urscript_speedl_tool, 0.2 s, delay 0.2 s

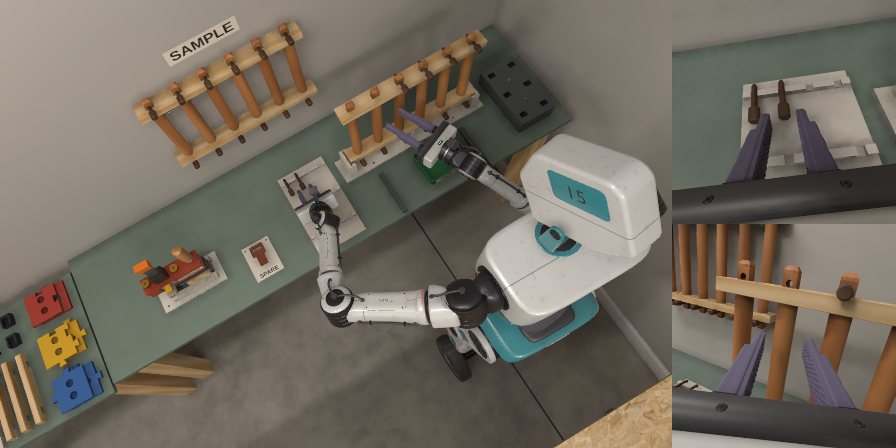R 19 1339 767, -79 0 61, 61 0 79, 48. L -289 1588 659, -37 65 67, 87 -1 49, 32. Base. Camera 1631, -11 94 32, 99 12 0

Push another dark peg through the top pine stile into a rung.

speedl(in_tool([0.000, -0.002, 0.054, 0.00, 0.00, 0.00]), a=5) # right
rq_move(159) # right
speedl(in_tool([0.000, 0.003, 0.030, 0.00, 0.00, 0.00]), a=5) # left
rq_move(191) # left
set_base([0.000, 0.000, 0.00])
